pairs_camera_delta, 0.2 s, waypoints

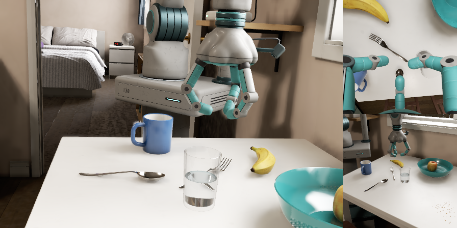R 105 3 799, -6 97 22, -47 17 -87, 45, tips 0 -37 167, 26 15 161, -26 15 161. Camera 337, 6 -97 -23

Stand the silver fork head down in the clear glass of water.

position x=-8 y=+7 z=+1 rotation rx=-1.0 ry=+9.2 rz=+2.1 grip=-9 thumb thumb_x=+0 thumb_y=+8 thumb_z=-3 index index_x=-3 index_y=-2 index_z=-1 middle middle_x=+3 middle_y=-2 middle_z=-1
